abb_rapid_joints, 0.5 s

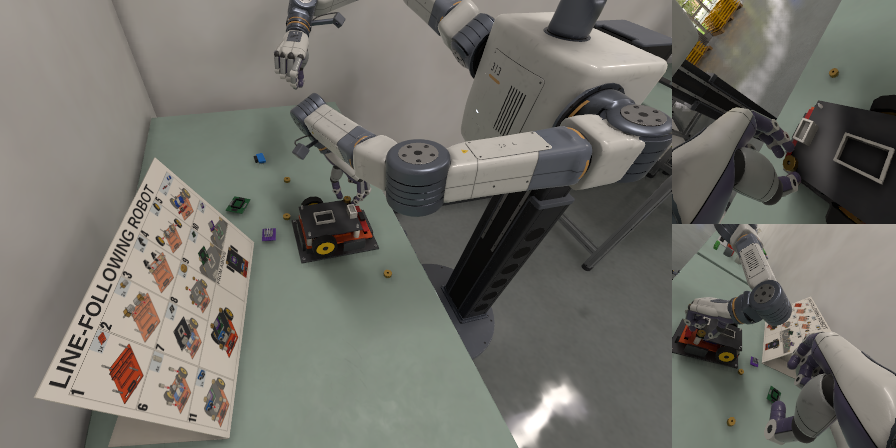R joints 137 70 -143 100 -23 49 108, 516 -284 257, 13 32 -94, 35 87 34, 27, tips 17 18 106, 16 76 107, 6 44 74, -10 40 66, -22 39 59. L joints 82 -3 -96 69 108 -111 -138, 437 -42 85, 0 0 -100, 82 -57 0, 25, tips 15 -27 124, 24 -67 125, 6 -67 125, -10 -40 65, -21 -39 58. Torso joints 721. Base. Camera 646 549 657, -20 -65 -73, -97 25 4
T_ROB_R: MoveAbsJ [137.3,70.0,-143.1,99.9,-22.5,48.7,107.7], vmax, fine, tool0;
T_ROB_R: g_MoveTo 27.2;
T_ROB_R: Set_thumb [16.5,17.7,106.3];
T_ROB_R: Set_index [16.2,76.0,107.2];
T_ROB_R: Set_middle [6.2,43.7,74.2];
T_ROB_R: Set_ring [-10.0,40.4,65.7];
T_ROB_R: Set_little [-21.6,39.3,59.2];
T_ROB_L: MoveAbsJ [82.3,-3.5,-95.6,69.2,108.4,-111.2,-138.3], vmax, fine, tool0;
T_ROB_L: g_MoveTo 25.1;
T_ROB_L: Set_thumb [15.3,-26.8,124.2];
T_ROB_L: Set_index [24.0,-66.6,125.4];
T_ROB_L: Set_middle [6.3,-67.3,125.5];
T_ROB_L: Set_ring [-9.7,-40.4,64.8];
T_ROB_L: Set_little [-21.3,-38.8,58.0];
Set_torso [720.6];
Set_base [0.0,0.0,0.0];

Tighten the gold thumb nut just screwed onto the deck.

T_ROB_R: MoveAbsJ [137.1,70.1,-143.1,100.0,-22.5,48.5,107.5], vmax, fine, tool0;
T_ROB_R: Set_thumb [16.6,17.6,106.2];
T_ROB_R: Set_index [16.2,75.9,107.3];
T_ROB_R: Set_middle [6.3,43.7,74.3];
T_ROB_R: Set_ring [-10.1,40.3,65.4];
T_ROB_R: Set_little [-21.1,39.4,59.3];
T_ROB_L: MoveAbsJ [79.8,13.5,-91.6,81.6,117.5,-80.8,-86.8], vmax, fine, tool0;
T_ROB_L: g_MoveTo 24.9;
T_ROB_L: Set_thumb [15.2,-27.0,124.2];
T_ROB_L: Set_index [24.0,-66.5,125.4];
T_ROB_L: Set_middle [6.2,-67.8,124.9];
T_ROB_L: Set_ring [-9.7,-40.4,65.6];
T_ROB_L: Set_little [-21.3,-38.9,59.5];
Set_torso [722.3];
Set_base [0.0,0.1,0.0];
